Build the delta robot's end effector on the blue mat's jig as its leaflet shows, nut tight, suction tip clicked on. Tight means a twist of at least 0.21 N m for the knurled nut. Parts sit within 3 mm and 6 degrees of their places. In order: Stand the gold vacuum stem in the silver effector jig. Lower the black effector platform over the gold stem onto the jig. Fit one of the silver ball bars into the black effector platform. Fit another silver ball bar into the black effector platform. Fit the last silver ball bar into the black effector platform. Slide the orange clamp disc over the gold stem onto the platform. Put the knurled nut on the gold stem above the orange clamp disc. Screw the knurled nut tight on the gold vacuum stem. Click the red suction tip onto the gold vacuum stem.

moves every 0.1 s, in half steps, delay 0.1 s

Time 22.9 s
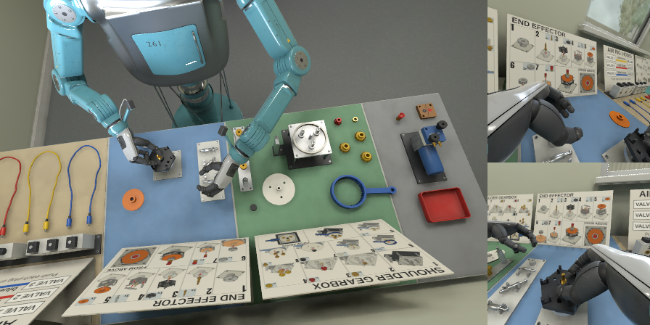C571 R417709328568573496498496400007t517532624i515562625m507545562e331698398 L457704307418558501501500600032t515476624i521430625m504430625e528680396

R500518500t500513496
R500512500
hold
hold
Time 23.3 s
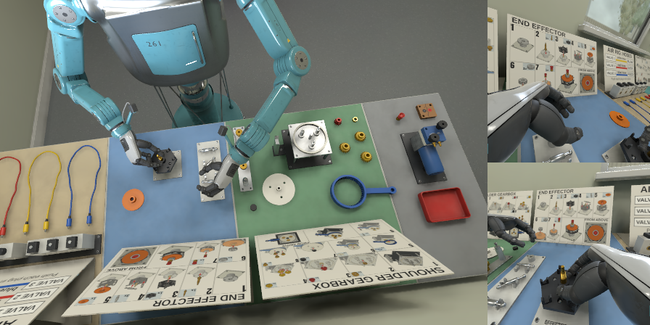C571 R417712328568573496498496400007t516532624i515562625m507545562e331699400 L457704307418558501501500600032t515476624i521430625m504430625e528680396

Lt500501501i500498501m500501499
Lt500508502i499490502m500509494
Lt500521502i497477502m501519479
Lt500530499i495471499m502525461
Lt500528497i495475496m502517459
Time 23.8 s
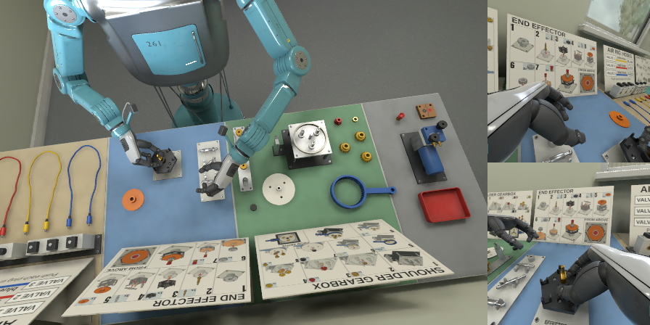C571 R417712328568573496498496400007t516532624i515562625m507545562e331699400 L457704307418558501501500600045t515489627i519414628m504444612e528680396

Li497486496m501506474
Lm501502489
Lm500500494
hold
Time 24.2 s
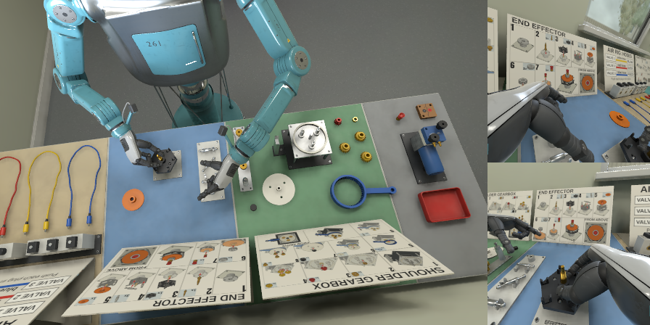C571 R417712328568573496498496400007t516532624i515562625m507545562e331699400 L457704307418558501501500600071t515511623i515395624m506456578e528680396

Rt500507498i501492498 L502502508t500496501i500505501m500500497
R500500500502500499500t499500500i500499500 L506504521499502498500
R500500500502502499500t500499500i500501500 L513508538501502496500t500494501i500505501
Rt500498500i500501500 L520512557500502494500t500494501i500502500
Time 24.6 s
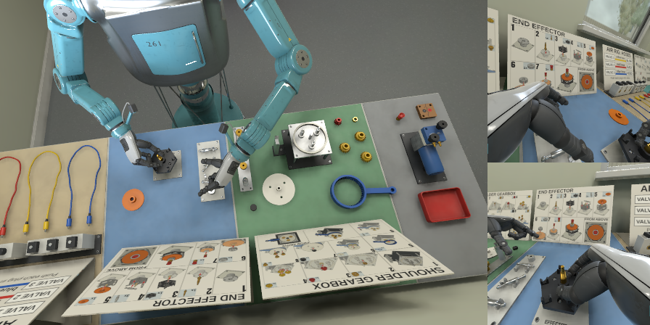C571 R417712328568573496498497400008t516531624i515563626m507545562e331699400 L457705310419558501501500600064t515508624i515403626m506456574e530680397

R496490501t500498500i500502500 L524516572500502492500t500494500i500499499e548494555
R490476501t500497500i500503500 L528518586499502490500t500495500e553488564
R486454502501500502500t500501500i500499500 L530520591501502489500i500496498
R490430503t500501500m500500502e485480463 L530520591502502491500t500496500i500496498
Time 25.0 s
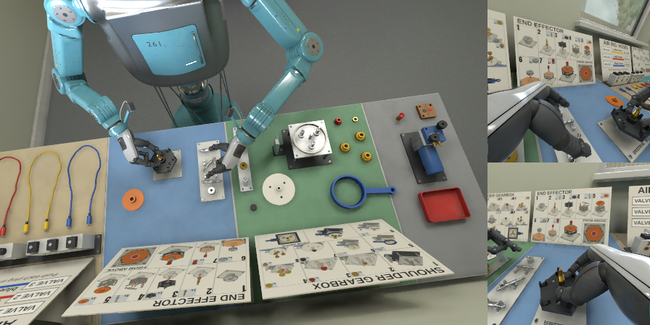C571 R416709328568573496497497400012t516528624i515566626m507545562e330698400 L463708325423564501502500600054t515501625i515407627m506457574e539679408

R514420504500496508500t499501500i500498500m500499506e512484439 L527520584500504492500t500496500i500493498
R548428509500492521500m500499508e555494412 L522522573500504492500t500496500i500491498
R577448516500490529500m500499505e594500399 L516522550t500496500
R592474518499490534500e614496404 L509526525t500496500
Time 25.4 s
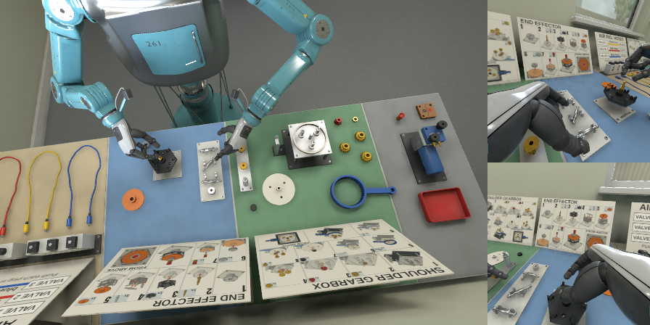C571 R421695329560580498501497400010t516529624i515564626m507544569e334696388 L468713342427568502503500600052t515497624i515403626m506457574e547675422

R598496518500490537500m500500502e623490418 L502522506t500496500
R601508520500488537500e623482435 Lt500496500
R600526522499488535500e611478451 L500502500t500496500
R593548520499490534500m500500502e588470459 Lt500496500
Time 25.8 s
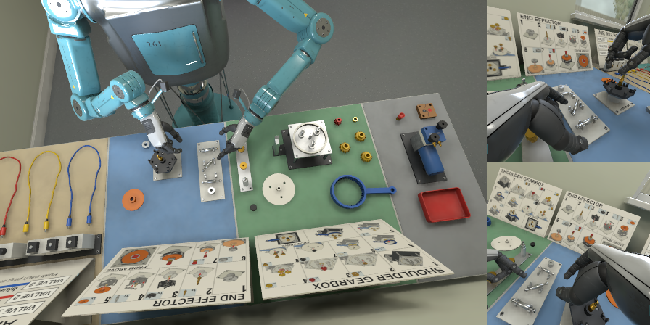C571 R441695334538593502510498400009t515529624i515564626m507544571e358694370 L469716344427568503504500600050t515493624i515399625m506457574e548675425

R577562516500492529500m500500502e568476475
R560566513500494523500e552490494 Lt500497500
R540560510500494515500m499500502 Lt500497500
R519546503 Lt500497500
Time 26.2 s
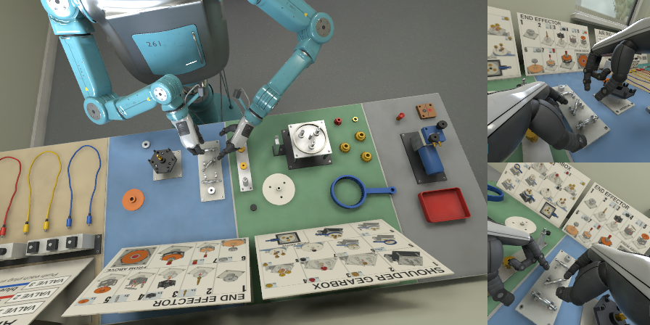C571 R455708337518598503515500401009t515529624i515564626m507543573e374690365 L469716344427568503504500600046t515489625i515399625m506457574e548675425

R504530501 Lt500497500
hold
Lt500498500
Lt500498500
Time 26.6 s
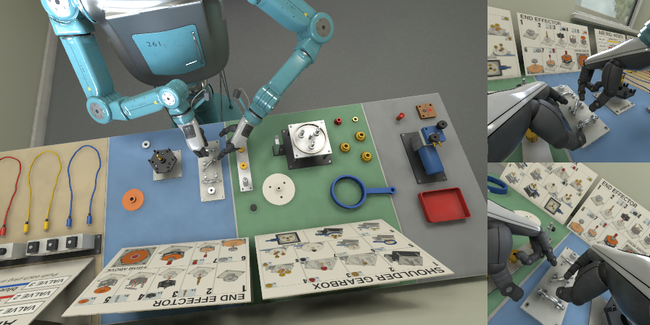C571 R456713337517599503516500401009t515529624i515564626m506543574e375691366 L469716344427568503504500600043t515486625i515399625m506457574e548675425

hold
hold
Lt500498500
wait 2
Lt500499500
Lt500499500
Lt500503500i499500500
Lt500498499i500505501m500500499
Lt500499500i500503500m500500501
Li500503500m500500501
Lt500499500i500502499m500500501
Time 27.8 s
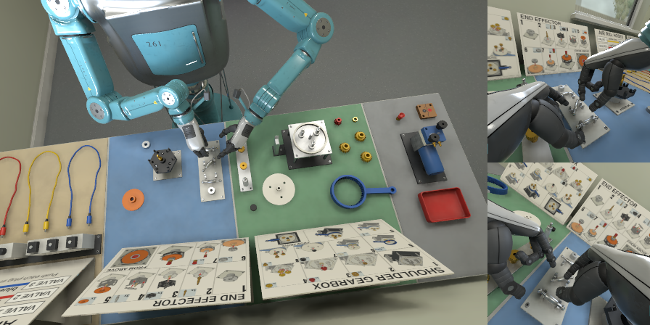C571 R456713337517598503516500401009t515529624i515564626m506543574e375691367 L469716344427568503504500600038t515482624i515403626m506457574e548675425

Li500504500
Lt500499500i500504500
Lt500499500i500505500
Li500504500
Lt500499500i500504500
Lt500504500i500505500
hold
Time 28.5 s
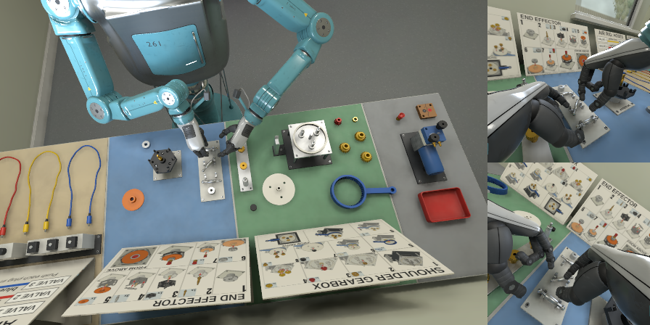C571 R456713337517598503516500401009t515529624i515564626m506543574e375691367 L469716344427568503504500600033t515481624i515410626m506457575e548675425

Li500504500
Li500505500
Lt500501500
L496504507t500501500i500505500
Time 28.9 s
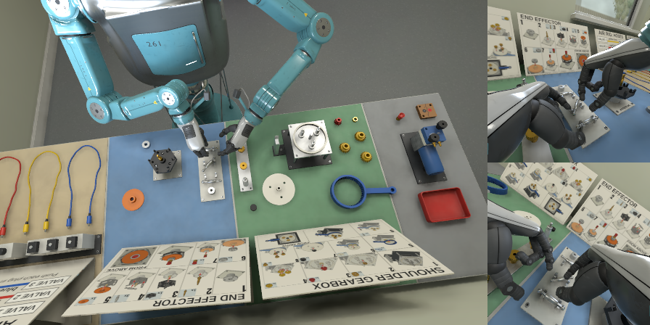C571 R456713337517598503516500401009t515529624i515564626m506543574e375691367 L469716344427568503504500600034t515485624i515416626m506457575e548675425

L493508519i500505500
L488510530i500505500
L484514540500498500500i500505500
R496508507 L484514538i500505500
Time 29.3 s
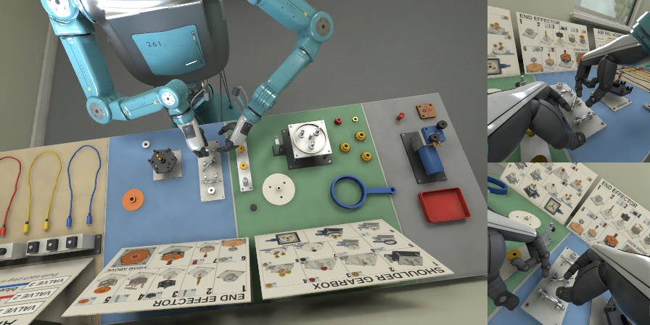C571 R456713337517598503516500401009t515529624i515564626m506543574e375691367 L468717347427568503504500600031t515486624i515422626m506457575e548676427

R491518519 L487510528i500505500
R491528521 L492512517i500505500
R496534514 L498516507i500505500
R500536508 L501518502i500506500
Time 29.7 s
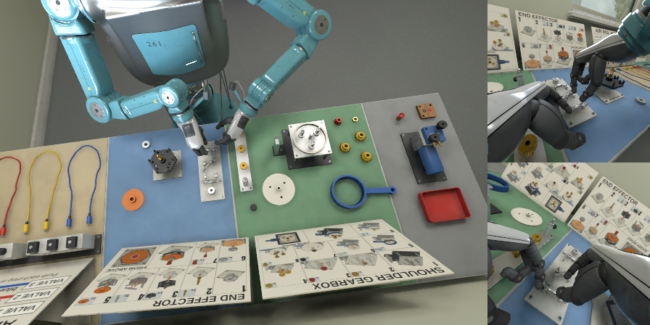C571 R455716340517598503516500401009t515529624i515564626m506543574e373693369 L465720353427568502503500600029t515486624i515427626m506457575e547678432

R503532503t500501500i500498500 L500518500i500506500
R502522501t499505500i500494500 L500514500i500506500
R502510499 Li500506500
R500504500t500504500i501494500 L500500500i500506500
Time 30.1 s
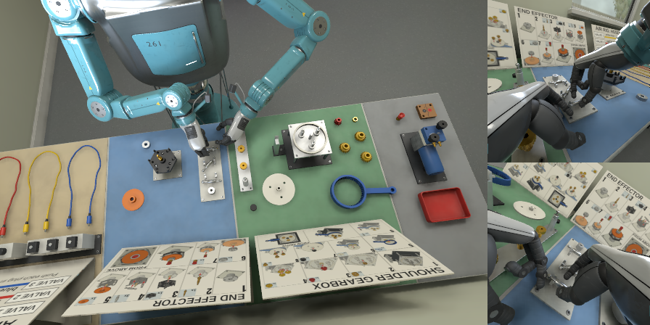C571 R455722341517598503516500401007t515530624i515563626m506543574e372695371 L465724354427568502503500600025t515486624i516434626m506457575e546679432

Rt500504500i501494500 Li500506500
Rt501504500i501494500 Li500506500
Rt500504500i500494500 Li501506500
Rt500501500i500497499 Li501506500
